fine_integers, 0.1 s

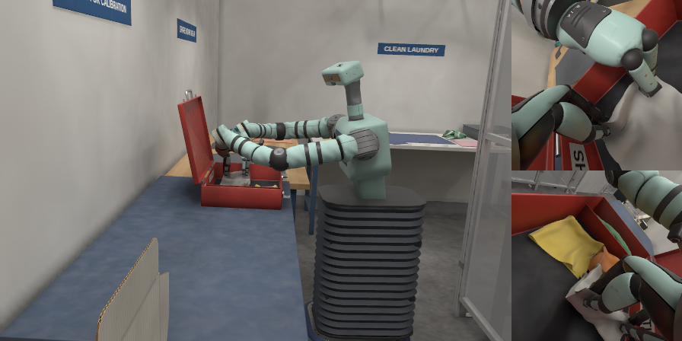R 522 -34 56, 0 0 -100, 2 100 0, 0, tips 11 29 105, 17 41 105, 4 42 105. L 607 -37 56, 0 0 -100, 2 100 0, 0, tips 12 -29 105, 20 -39 105, 3 -40 105. Base. Camera 499 1922 528, -1 -97 -23, -100 0 4
52157,-3409,5602,324,31391,64,0,1143,2906,10513,1652,4052,10487,391,4188,10547,60668,-3701,5599,-307,-31408,-78,0,1226,-2943,10468,2006,-3941,10467,305,-3978,10490,0,0,0

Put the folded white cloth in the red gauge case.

52183,-4497,4515,329,31422,-47,0,1409,4423,10035,1639,3307,10166,406,3700,10303,60679,-4757,4474,-283,-31433,-43,0,1338,-4268,10033,1701,-3192,10129,382,-3680,10376,-5,-18,-2
